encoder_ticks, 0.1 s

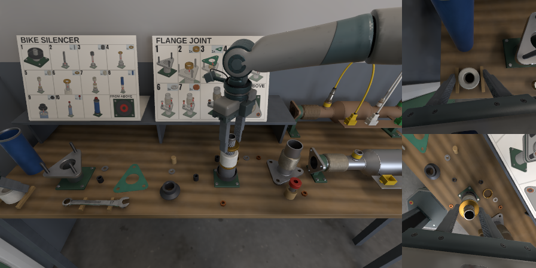R joints 113 24 -113 100 109 -74 -156, 595 -91 180, 0 -1 -100, 70 -71 0, 55. L joints 111 92 -126 106 -104 53 24, 522 628 39, 41 3 -91, 9 -100 0, 80. Torso joints 609. Base. Head 0 40. Camera 140 2 594, 77 0 -64, 0 -100 0
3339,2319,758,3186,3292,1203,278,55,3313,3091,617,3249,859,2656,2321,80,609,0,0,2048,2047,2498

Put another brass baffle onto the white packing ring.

3317,2318,746,3194,3267,1227,290,46,3307,3087,610,3245,856,2642,2325,80,609,0,0,2048,2047,2498
